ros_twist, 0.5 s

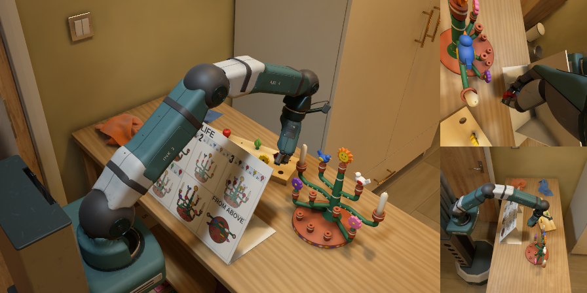R 621 10 187, 16 38 -91, -79 -51 -35, 7, tips 16 36 124, 21 58 125, 4 58 125. Base. Camera -211 -673 1015, 52 60 -60, 76 -65 1

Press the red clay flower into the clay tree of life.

twist: {linear: {x: -0.024, y: -0.140, z: 0.024}, angular: {x: -0.33, y: 0.26, z: -0.93}}
gripper: {position: 0.000}
thumb: {thumb_x: 0.000, thumb_y: 0.000, thumb_z: 0.000}
index: {index_x: 0.000, index_y: 0.000, index_z: 0.000}
middle: {middle_x: 0.000, middle_y: 0.000, middle_z: 0.000}
cmd_vel: {linear: {x: 0.000, y: 0.000}, angular: {z: 0.000}}
